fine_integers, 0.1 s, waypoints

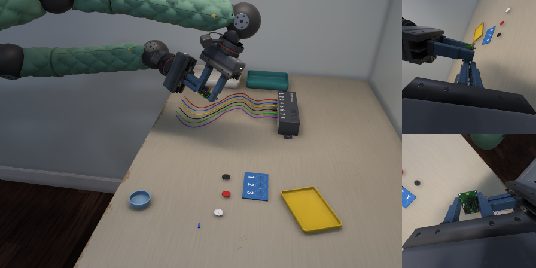R 820 -609 155, -37 24 -90, 1 97 25, 39. L 840 -576 147, 0 -97 -25, -37 23 -90, 4. Camera 162 -1219 569, 62 59 -52, 69 -72 1
82006,-60875,15491,599,-27440,-3566,3884,83979,-57604,14660,4311,-22769,17653,393

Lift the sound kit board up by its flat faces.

82005,-60813,15490,604,-27441,-3574,34,84071,-57520,14755,4440,-22831,17484,15
